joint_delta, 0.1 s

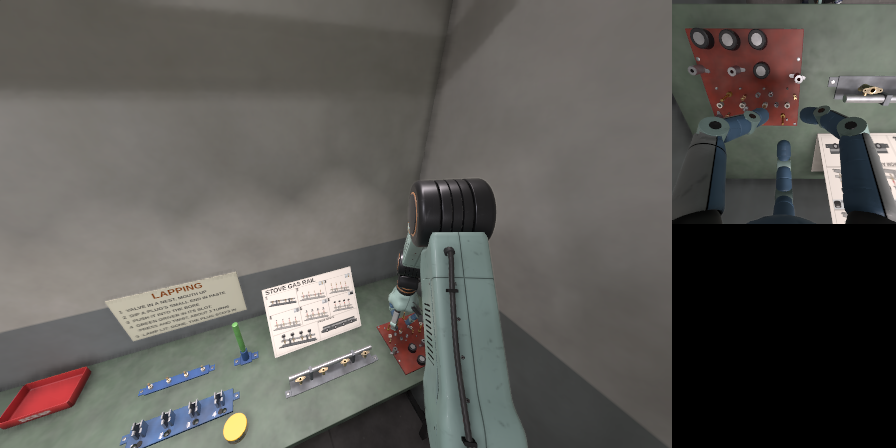R joints 48 31 112 10 32 -97, 293 -347 126, 0 0 -100, 75 66 0, 43, tips 0 -29 147, 26 15 147, -27 15 147. Torso joints 288. Base. Camera 41 153 800, 67 -56 -49, -64 -77 0

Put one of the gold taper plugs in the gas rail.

R476541515519442501479t500512500i489494500m510494500
